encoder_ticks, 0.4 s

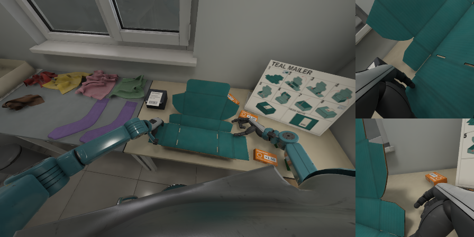R joints -14 29 25 82 100 -52 -18, 379 -406 34, 28 77 -58, 94 -34 0, 48, tips 15 4 125, 15 90 126, 6 43 74. L joints 46 24 -75 91 24 -52 37, 460 21 16, 1 -1 -100, -81 59 -1, 58, tips 13 4 124, 16 -95 126, 7 -44 68. Torso joints 352. Base. Head -13 56. Camera 121 -16 617, 55 -12 -82, -22 -98 0
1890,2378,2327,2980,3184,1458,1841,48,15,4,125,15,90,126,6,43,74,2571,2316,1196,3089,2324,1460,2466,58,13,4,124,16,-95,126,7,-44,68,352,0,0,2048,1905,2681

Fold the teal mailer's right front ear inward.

1874,2387,2339,3000,3188,1454,1857,48,15,4,125,15,90,126,6,44,74,2568,2322,1196,3098,2320,1452,2469,42,15,-11,125,16,-82,127,7,-44,70,352,0,0,2048,1904,2681
